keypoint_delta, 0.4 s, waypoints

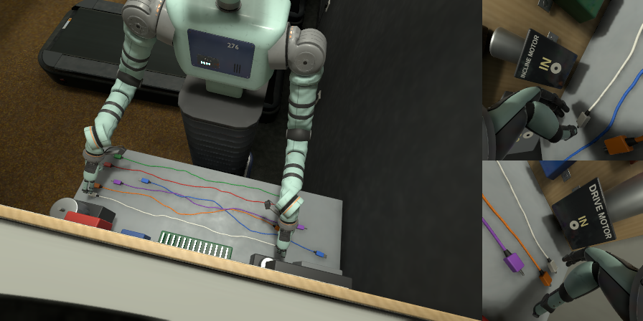R -465 904 312, -31 95 6, -22 0 -98, 81, tips 19 -8 104, 20 90 104, 5 90 105. L 234 905 86, 30 95 -8, 24 0 97, 25, tips 13 -21 105, 20 -58 105, 5 -59 105. Base. Camera 960, 8 91 41, 100 -9 0

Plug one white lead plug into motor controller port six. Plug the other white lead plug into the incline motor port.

R497500492496501481505501521t494513501i500487501m500485500 L500503499498501495500501504t500500500i500500500m500500500 B500500500
